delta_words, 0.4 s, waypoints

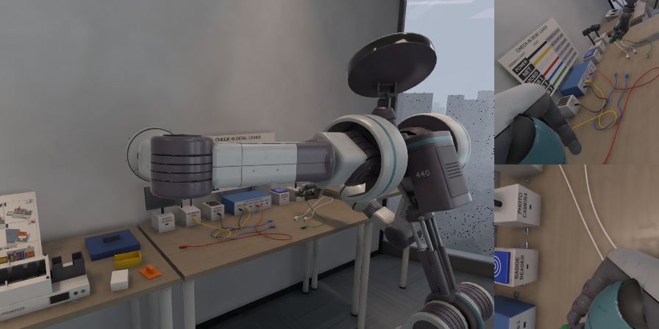R 301 500 1746, -94 30 18, 35 84 43, 0, tips 23 47 154, 27 68 156, 9 56 78. L -242 338 1128, 0 98 19, -31 18 -94, 10, tips 22 -37 154, 23 -79 155, 9 -55 93. Base. Camera 1425, 0 18 98, 100 0 0

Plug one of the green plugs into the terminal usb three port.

R right 2 down 5 away 30 tipnear 12 cw 5 tipleft 3t500518494i500483494m500500500 L right 0 close 1t500500500i499499500m500500500 B500500500
